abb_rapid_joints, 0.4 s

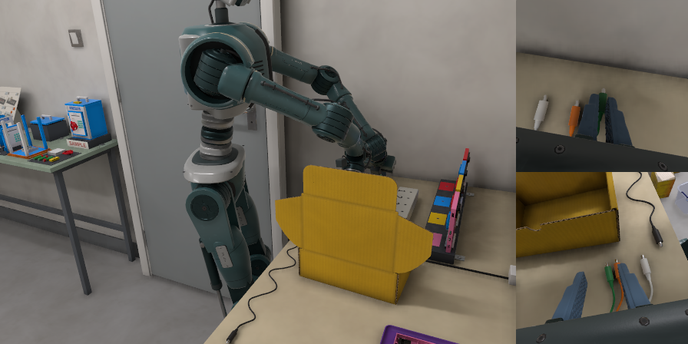R joints 66 2 -115 67 77 -102 4, 373 -124 68, -21 -66 -72, -94 33 -2, 42. L joints 67 15 -119 59 51 -76 -48, 536 261 35, 23 62 -75, 91 -41 -5, 10. Torso joints 498. Base. Camera 281 -1260 676, -13 92 -38, 99 12 -6
T_ROB_R: MoveAbsJ [65.9,2.5,-114.7,67.1,76.5,-102.5,3.7], vmax, fine, tool0;
T_ROB_R: g_MoveTo 42.2;
T_ROB_L: MoveAbsJ [67.5,15.3,-119.1,58.5,51.1,-75.8,-47.8], vmax, fine, tool0;
T_ROB_L: g_MoveTo 10.4;
Set_torso [498.0];
Set_base [0.0,0.0,0.0];

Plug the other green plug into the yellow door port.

T_ROB_R: MoveAbsJ [63.2,-0.1,-115.8,61.6,75.4,-101.2,0.3], vmax, fine, tool0;
T_ROB_L: MoveAbsJ [69.0,16.2,-121.2,61.6,51.8,-75.6,-45.9], vmax, fine, tool0;
T_ROB_L: g_MoveTo 0.0;
